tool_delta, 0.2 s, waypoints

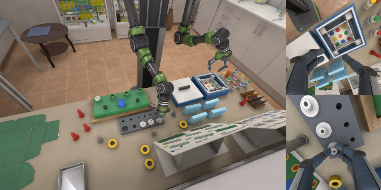R 138 772 427, 0 100 0, 10 0 99, 8, tips 0 -14 146, 12 12 148, -12 12 147. L 532 597 734, 0 100 0, 96 0 -28, 44, tips 0 31 145, 12 -30 147, -12 -30 147. Base. Camera 814, 3 78 63, 100 -4 0

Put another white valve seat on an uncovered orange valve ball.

R500500500500500500492t500501500i500498499m500497500 L500500500500500500501t500500500i500500500m500500500 B500500500
